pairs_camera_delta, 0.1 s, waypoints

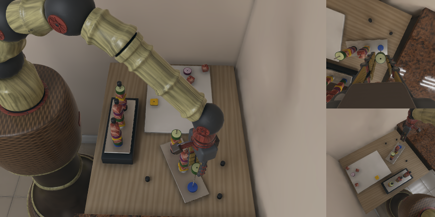R 112 189 1023, -1 58 81, 36 76 -54, 34. Base. Camera 1138, 1 -58 -81

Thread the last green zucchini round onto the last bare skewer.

position x=+0 y=+14 z=+20 rotation rx=-0.2 ry=-0.1 rz=+0.0 grip=-2 | base forward=+1 left=+0 turn_left=+0.0
